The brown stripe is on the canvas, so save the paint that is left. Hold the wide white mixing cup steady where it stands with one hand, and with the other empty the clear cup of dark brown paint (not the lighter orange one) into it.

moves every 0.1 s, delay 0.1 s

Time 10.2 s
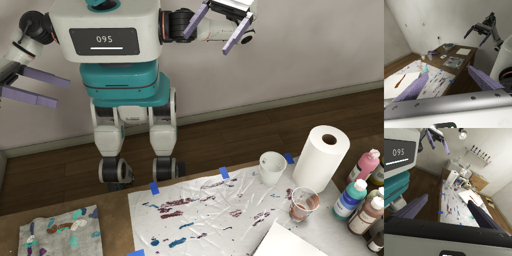C547 R416631400592540500514468406128e329668430 L509619439444540427420499561128e551658524

hold
R500502500 L500502500
R500507500e500507500 L500507500e500507500
R500513500e500513499 L500513500e501513499
R500519500e500519499 L500519500e501519500
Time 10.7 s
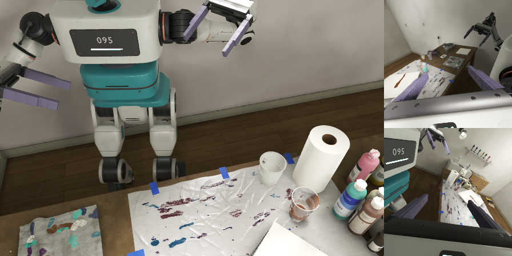C547 R416634400592540500514468406128e328669430 L509622439444540427420500561128e550659525

R500523500e500523501 L500524500e498523501
R500526500e500525503 L500527500e496526502
R500524500e500523502 L500523500e498523501
R500521500e500521500 L500520500e500520500
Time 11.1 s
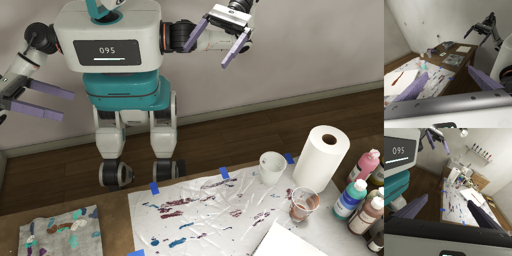C547 R416644400592540500514468406128e328679431 L509632439444540427420499561128e549669525

R500520500e500520500 L500520500e501519500
R500520500e500520500 L500520500e501520500
R500520500e500520500 L500520500e501520500
R500521500e500521500 L500521500e500521500
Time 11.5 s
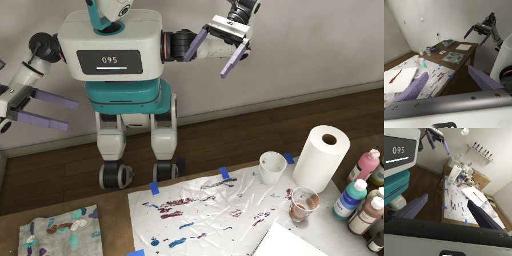C547 R416653400592540500514468406128e328688431 L509641439444540427420499561128e549678525

R500521500e500520500 L500521500e500520500
R500520500e500520500 L500520500e501520500
R500520500e500520500 L500520500e500520500
R500519500e500519499 L500519500e501519499
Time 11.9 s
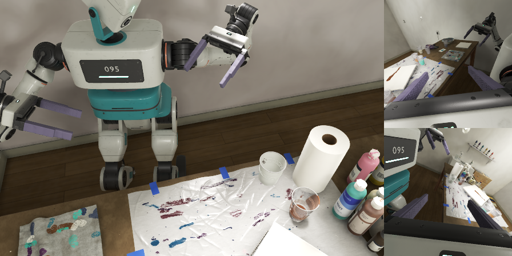C547 R416661400592540500514468406128e328697431 L509649439444540427420500561128e549687525

R500517500e500518498 L500517500e503517499
R500513500e501515496 L500513500e505513498
Le503507499
R500501500 L500501500
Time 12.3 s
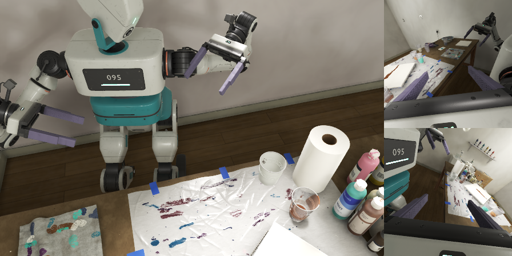C547 R416669400592540500514468406128e328705430 L509657439444540427420499560128e550695525

L500501500
hold
hold
R502500502500499500460 L503500497500499500461
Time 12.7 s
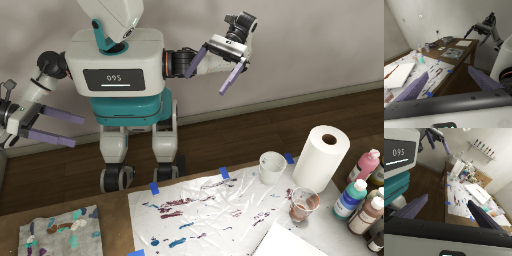C547 R416669400592540500514468406128e329706430 L509657439444540427420499561128e551695525

R504499505501497499460 L506500493501497500500
R508498511502493498460 L511501486502493500500
R511497516503490496500 L517501479503490500500
R514495522504488495460 L523501471505487501500
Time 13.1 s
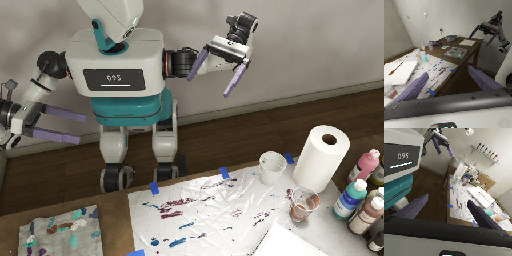C547 R419668403592538508520469407115e330706429 L513657434450542424416498555122e551693525

R515492526505486495466 L527501466505484501500e511476496
R514490527506484494500 L530501464505482500500
R513489528506483493500 L532500463505481501500
R511488528506484493500 L531501462505481501500
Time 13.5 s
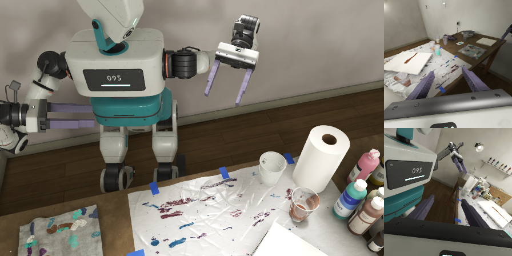C547 R425664415591528530538474411088e337708426 L525657420468548419406494533089e556683524

R509487527507484493500 L531501463505482500500
R507486525508484493500 L532501464505482500500e516473474
R506485524508485493500 L532501464506481501500
R505483523508485492500 L532502464505481501500
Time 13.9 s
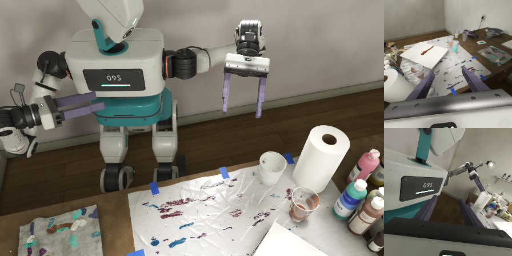C547 R429658426583515554556478420070e346711423 L538658404489556418401491507089e563670516

R503482522509485492500 L531504464505481500500
R502482519510486493500 L532507465505481500500
R500481517510486493500 L531510466505482501500
R500480515510486493500 L531513467505482501500
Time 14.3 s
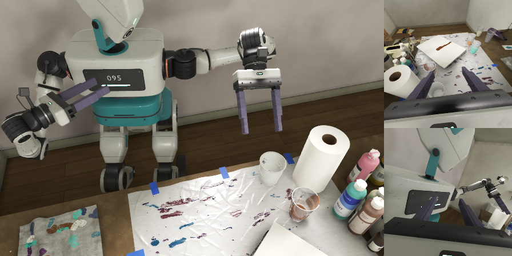C547 R430652434572499570568481430070e356714421 L550660390508562422402491482089e569662499

R500479512511487493500 L530517468506481500500
R499479510512487493500 L528522471506481500500
R499479508513487494500 L526527474505481500500
R500478504513488494500 L523533478505482500500
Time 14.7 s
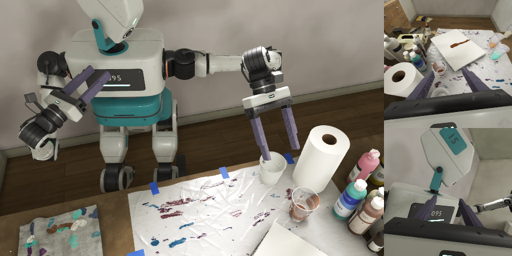C547 R429641440552478582581484444070e366716421 L564669375529569434412492453089e571663479

R500479501513489494500 L519537482506482500500
R501479499514489495500 L515538488506483500500
R502479497515489496500 L512536493505485500500
R504480493515490497500 L508530497503487500500
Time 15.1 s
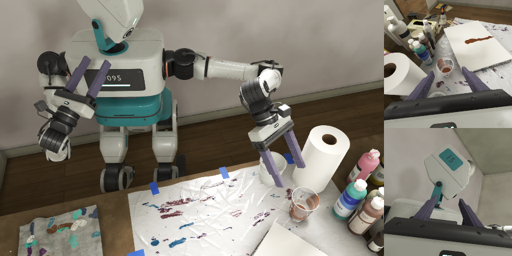C547 R430632441535457583589488456070e376719423 L572685368544575450427497431089e570667465

R506481490516491497500 L505524498503490500500
R508482488517491498500 L502516499502494500500
R511483486517492499500 L501510500501496500500e500499498
R514485484517493499500 L501504501
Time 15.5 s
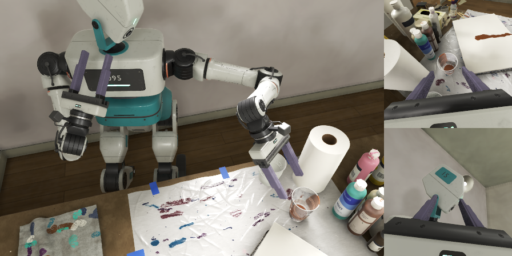C547 R433624436522437574594494467070e386721427 L574694367550576459437500422089e568670459

R516487481517493500500e511504507
R520490480517494502500e507503506
R523493478517494503500e505503506
R526496478518495504500e504503505
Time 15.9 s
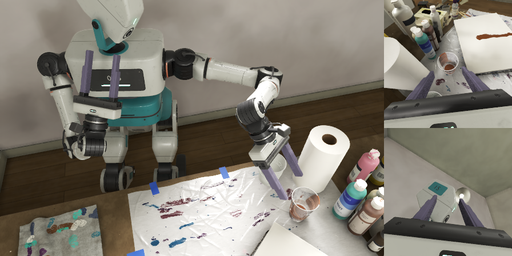C547 R441618428516420558597503477070e392722430 L574695367551576460438500422089e568669459

R530498476518496505500e506504507
R532502476517497506500e504503505
R535505477517497507500e504503505
R538510477517497509500
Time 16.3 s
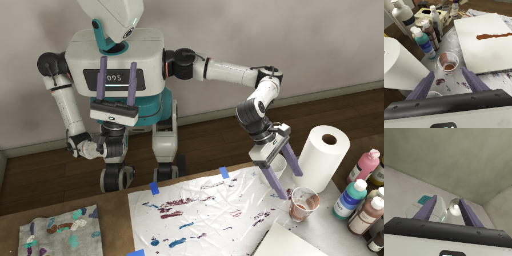C547 R454618418520409536598515485070e394724432 L574695367551576460438500422089e568669459

R540513478516498510500
R541517478515499511500
R542521480515499511500
R540523483514500511500
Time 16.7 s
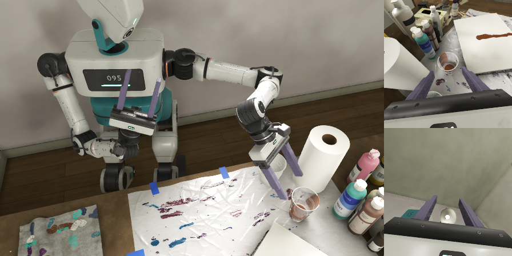C547 R472625408533407515595532494070e397725436 L574695367551576460438500422089e568669459

R536524485512500511500
R529521488509500510500e498502502
R523518491507501508500e496500498
R516513494504501505500
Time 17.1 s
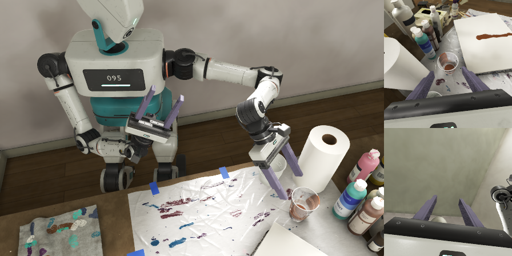C547 R485633403545411501589545500070e399727440 L574695367551576460438500422089e568669459

R510508497503500503500
R504503499
R501501500500500501500
R500500500
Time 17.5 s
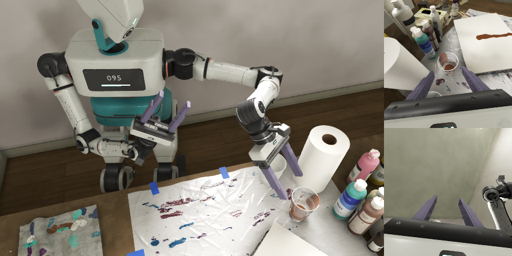C547 R490637401549413496587549502070e399727440 L574695367551576460438500422089e568669459

hold
L500501500
L502503498
L505507495
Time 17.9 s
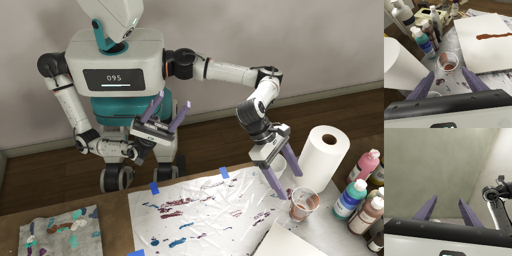C547 R490637401550413496587550502070e398727440 L574695367550576460438500422089e568669459

L509513491
L512519488
L514522487
L515523487
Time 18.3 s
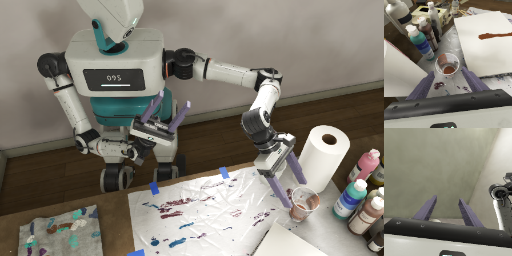C547 R490637401550413496587550502070e398727440 L578700364550576460438500422089e568670459

L515521488500500500500
L513520489500500500497
L510516491500500500496
L508513493
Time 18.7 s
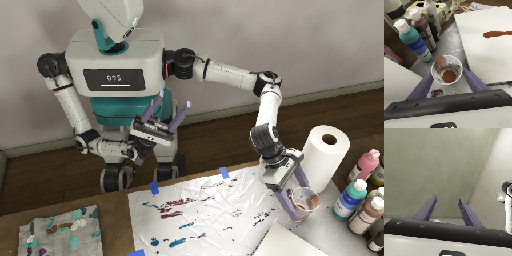C547 R490637401550413496587550502070e398727440 L585711358550577460438500422089e567672457

L506508496
L503505497
L501502499500500500497
L500501500
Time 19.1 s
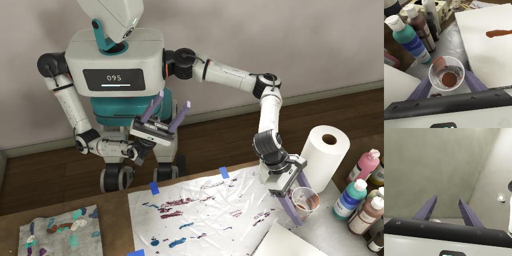C547 R490637401550413496587550502070e398727440 L587714356550577460438500422082e567674456

L500500501500500500497
L500500500
L500500500500500500497
hold
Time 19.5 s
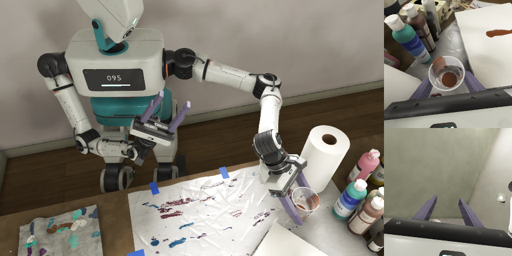C547 R490637401550413497587550502070e398727440 L587714356550577460438500422076e567674456

L500500500500500500497
hold
L500500500500500500497
hold
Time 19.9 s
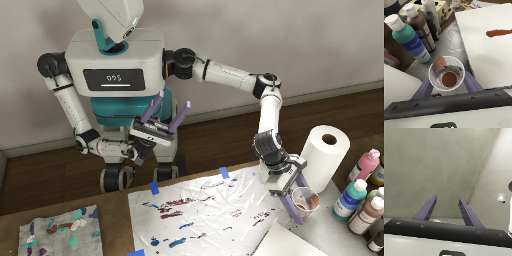C547 R490637401550413497587550502070e398727440 L587714356550577460438500422073e567674456

L500500500500500500497
hold
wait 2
L498496502
L495491504
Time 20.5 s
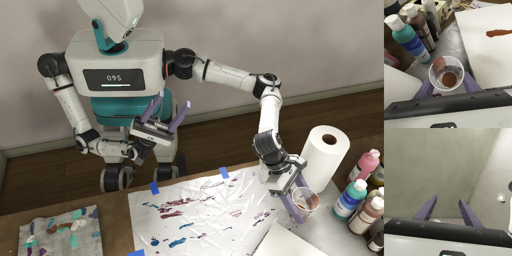C547 R490637401550413497587550502070e398727440 L587714356550577460438500422068e567674456

L490483507
L486477510500501500500
L482472511498507501500
L480470511497513502500
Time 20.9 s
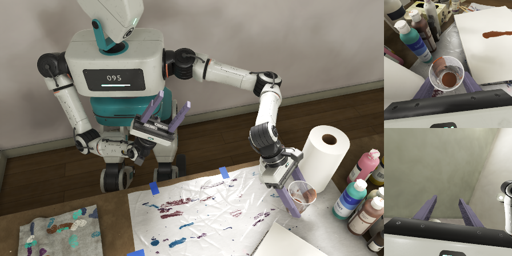C547 R490637401550413497587550502070e398727440 L583707359550577460437500422068e567672457

L480468510496516503500
L479468508495518503500
L479468508495518503500
L478469508496518503500
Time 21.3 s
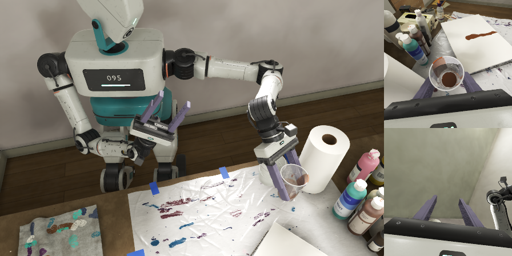C547 R490637401550413497587550502070e398727440 L574694364537575445422493438068e570667469

L478468507496519503500
L479467507495519504500
L479467508495518504500
L479467507495518503500
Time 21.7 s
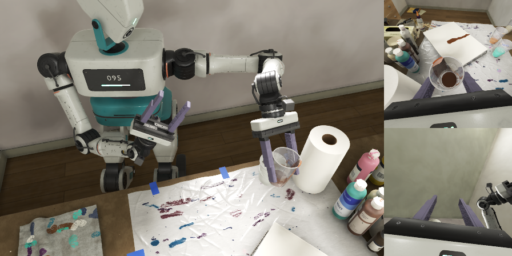C547 R490637401550413497587550502070e398727440 L565680367516572433408486463068e571663478

L479467507495518503500
L479467507496518503500
L479467507496519503500
L479467507495519503500
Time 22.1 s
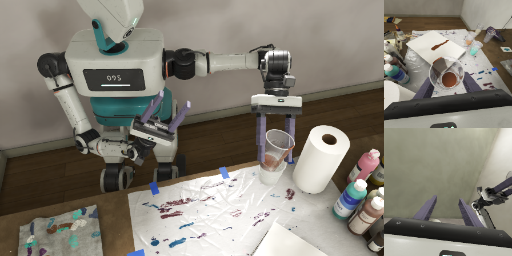C547 R490637401550413497587550502070e398727440 L555665370493567426402480490068e571662481

L479467507495518503500
L478466507495518503500
L477467508495518503500
L477468509495518503500
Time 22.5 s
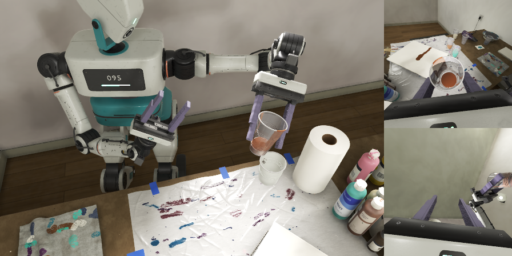C547 R490637401550413496587550502070e398727440 L546650373470561427405476520068e571662476

L476469510496518503500e495496476
L474471510496518503500e496495477
L472472512495518503500
L471474513495518503500
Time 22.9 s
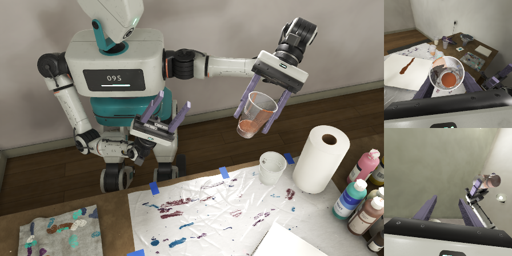C547 R490637401550413496587550502070e398727440 L535637378448554434415474546068e570661465

L469476514495518503500
L467479515495519503500
L467482517495518503500
L466485517496518503500
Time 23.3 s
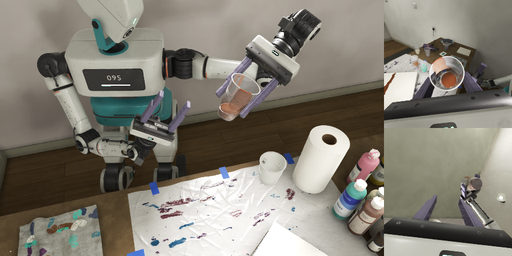C547 R490637401550413496587550502070e398727440 L522626384429547448433476570068e567660456

L465488518496518503500
L465491518495518503500
R500500500 L467495518495517503500
L470498517496516503500
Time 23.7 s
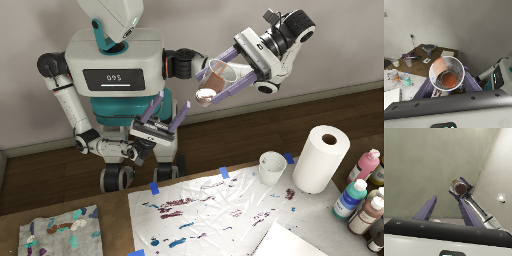C547 R490637401550413496587550502070e398727440 L508621391417542464452478585068e565660450

L476499514497513502500
L482500511498510501500
L487501507499507501500
L492501504499504501500
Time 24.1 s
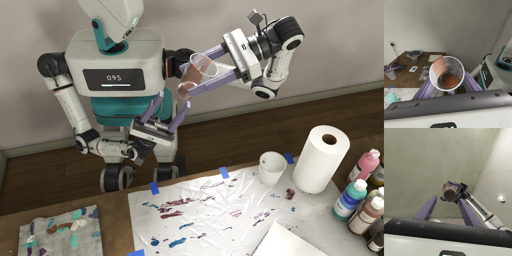C547 R490637401550413497587550502070e398727440 L496620398409537482474482595068e563661446

L497500502499502501500
hold
L500500500
hold
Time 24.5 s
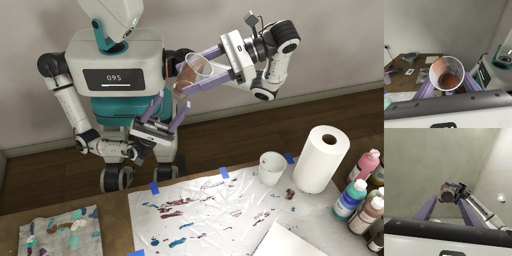C547 R490637401550413497587550502070e398727440 L493620399408536485478483596068e562662445

hold
hold
hold
hold
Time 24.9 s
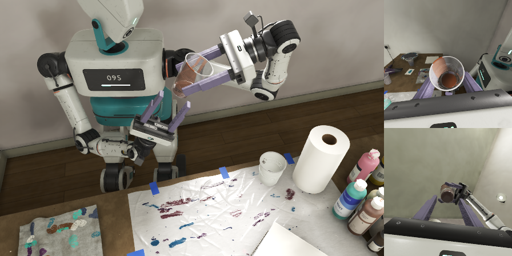C547 R490637401550413497587550502070e398727440 L493620399408536485478483596068e562662445

hold
hold
hold
L498503500
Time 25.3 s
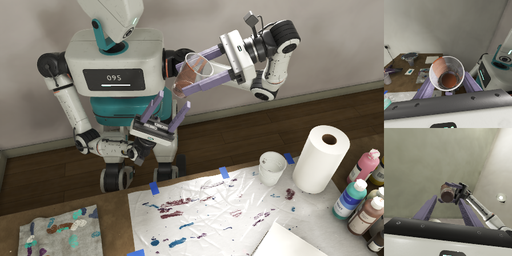C547 R490637401550413497587550502070e398727440 L493620399408536485478483596068e562662445

L496507500
L494512500
R500500500500500500497 L491516501
R500500500500500500496 L491516501
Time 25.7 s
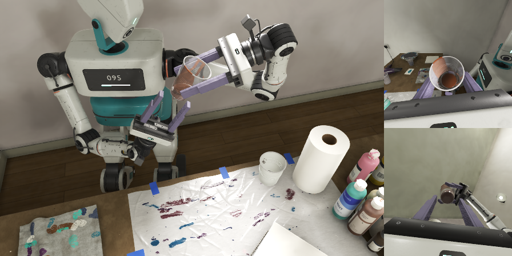C547 R490637401550413497587550502070e398727440 L492624399408536485478483596068e563664447

L492513500
R500500500500500500497 L495509500
L497505500
R500500500500500500497 L499502501
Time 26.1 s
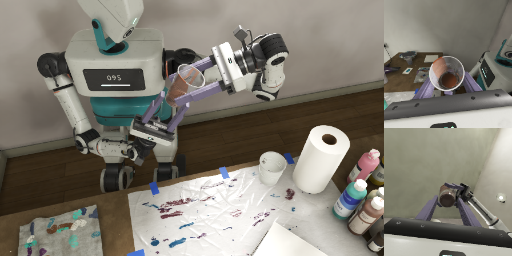C547 R490637401550413497587550502064e398727440 L488629399408536485478483596068e565667450

hold
R500500500500500500497 L500500500
hold
R500500500500500500497
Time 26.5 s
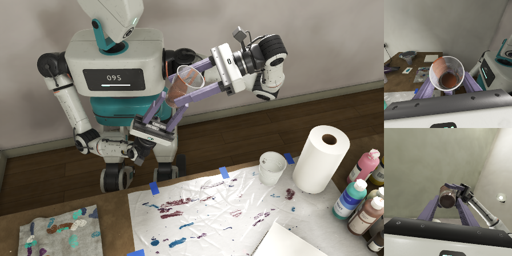C547 R490637401550413497587550502058e398727440 L488630399408536485478483596068e565667450

hold
R500500500500500500497
hold
hold
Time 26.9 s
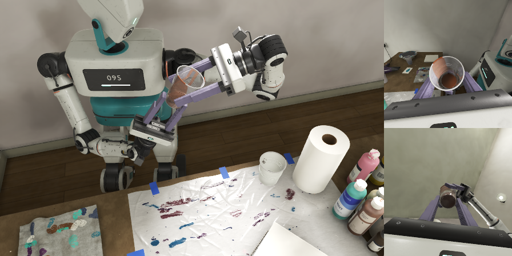C547 R490637401550413497587550502052e398727440 L488630399408536485478483596068e565667450

hold
R500500500500500500497
R501500500500500500496
R501500500500500500509
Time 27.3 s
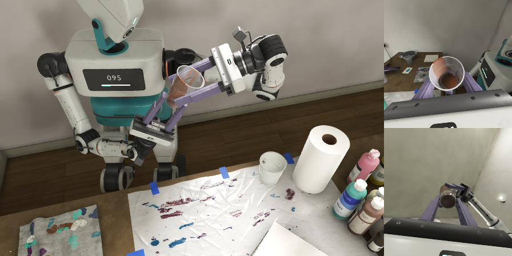C547 R490637401550413497587550502051e398727440 L488630399408536485478483596068e565667450

hold
R500500500500500500497
hold
hold
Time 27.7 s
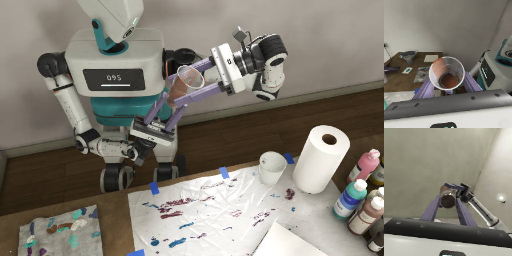C547 R490637401550413497587549502051e399727440 L488630399408536485478483596068e565667450

R500500500500500501509
hold
R500500500500500500497
R500500500500500500496
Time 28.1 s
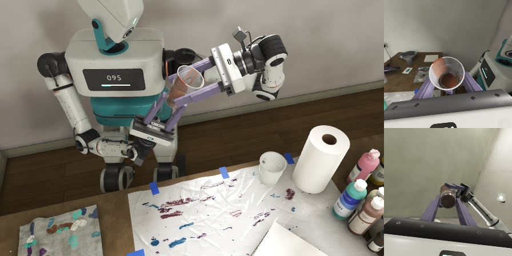C547 R490637401550413497587550502050e398727440 L488630399408536485478483596068e565667450

R500500500500500500509
hold
hold
hold
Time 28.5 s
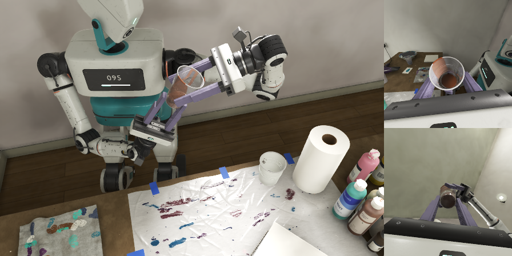C547 R490637401550413497587550502050e398727440 L488630399408536485478483596068e565667450

hold
L500500500500500500525
hold
hold
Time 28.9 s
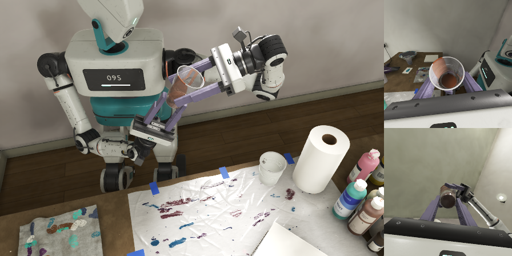C547 R490637401550413497587550502050e398727440 L488630399408536485478483596068e565667450

hold
hold
hold
hold
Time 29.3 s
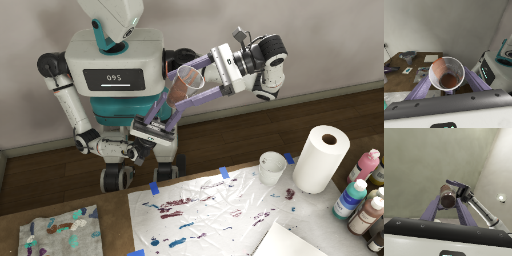C547 R490637401550413497587550502050e398727440 L488630399408536485478483596093e565667450

L504498501
L509496502
L520492503
L531489505
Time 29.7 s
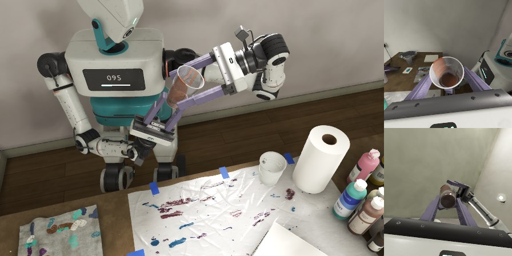C547 R490637401550413497587550502050e398727440 L489629400408536485478483596093e565667451

L540486507
L546484508
L547496507501495498500
L545513506501487496500
